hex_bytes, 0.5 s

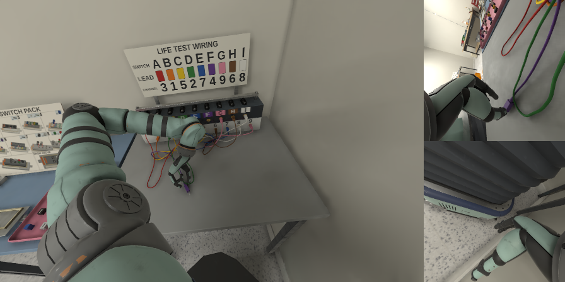R 220 966 -292, 19 88 -44, -23 47 85, 81, tips 13 -10 103, 18 89 104, 3 90 105. L -150 462 275, 20 92 -33, 85 0 53, 12, tips 13 -22 105, 13 -56 105, 5 -37 62. Base. Head 41 37. Camera 1349, -7 68 73, 100 10 0

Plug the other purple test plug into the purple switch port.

80080080080080080000080080080080080080080080080085480D908800800800E237F28007FB7F18097FB7FE7FD80F800800800800800
